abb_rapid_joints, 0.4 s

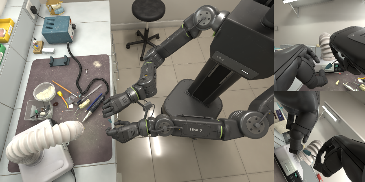R joints 30 27 -21 107 -25 -57 27, 654 -289 173, 69 -47 -55, 66 10 74, 0, tips 15 34 90, 17 42 92, 6 37 57, -8 35 51, -18 34 46. L joints 74 -8 -80 49 11 -15 104, 667 -245 151, 23 -80 -55, -88 7 -47, 11, tips 14 -23 91, 14 -56 92, 5 -37 63, -8 -34 56, -17 -33 50. Torso joints 614. Camera 720 -81 753, -35 -27 -90, -63 78 1
T_ROB_R: MoveAbsJ [30.2,27.4,-20.6,107.3,-24.8,-56.8,27.2], vmax, fine, tool0;
T_ROB_R: g_MoveTo 0.0;
T_ROB_R: Set_thumb [14.8,33.5,90.5];
T_ROB_R: Set_index [16.7,42.2,91.8];
T_ROB_R: Set_middle [5.6,36.5,56.7];
T_ROB_R: Set_ring [-8.2,35.0,50.8];
T_ROB_R: Set_little [-18.1,33.9,46.0];
T_ROB_L: MoveAbsJ [73.7,-8.2,-79.6,49.2,11.1,-14.5,103.9], vmax, fine, tool0;
T_ROB_L: g_MoveTo 10.8;
T_ROB_L: Set_thumb [14.4,-22.8,90.6];
T_ROB_L: Set_index [14.4,-55.9,91.6];
T_ROB_L: Set_middle [4.9,-36.5,62.8];
T_ROB_L: Set_ring [-8.3,-33.8,55.7];
T_ROB_L: Set_little [-17.5,-33.1,50.1];
Set_torso [613.7];

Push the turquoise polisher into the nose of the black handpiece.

T_ROB_R: Set_thumb [15.5,36.3,89.3];
T_ROB_R: Set_index [17.0,39.2,89.8];
T_ROB_R: Set_middle [5.6,36.5,56.8];
T_ROB_R: Set_little [-17.8,33.9,46.1];
T_ROB_L: MoveAbsJ [74.6,-8.6,-81.0,49.7,15.6,-17.6,104.6], vmax, fine, tool0;
T_ROB_L: Set_thumb [14.5,-22.7,90.6];
T_ROB_L: Set_index [14.2,-56.0,91.6];
T_ROB_L: Set_middle [4.9,-36.6,62.9];
T_ROB_L: Set_ring [-8.4,-33.2,55.2];
T_ROB_L: Set_little [-17.2,-33.1,49.3];
